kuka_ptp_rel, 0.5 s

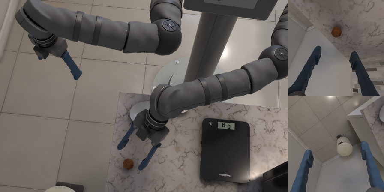R joints 101 -11 75 93 28 134 66, 454 -516 229, 0 0 -100, 36 93 0, 124. L joints 93 -14 -91 51 -126 71 -164, 675 -245 122, 47 -33 -82, 57 82 0, 76. Camera 899 -172 1183, -37 -6 -93, -17 99 0

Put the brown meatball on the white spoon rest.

L: PTP_REL {A1 -2.34, A2 -0.99, A3 -1.12, A4 -1.72, A5 -1.00, A6 -3.22, A7 1.17}
